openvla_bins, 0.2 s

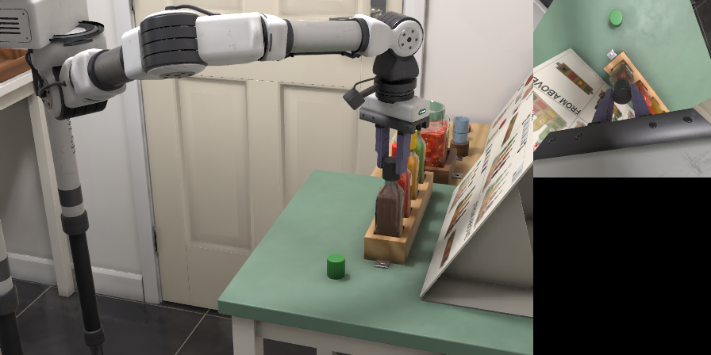R 214 -24 1357, 3 91 41, -69 -28 67, 29. Base. Camera 712, -3 -91 -41

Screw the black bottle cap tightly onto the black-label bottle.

128 128 128 128 132 130 93 128 128 128
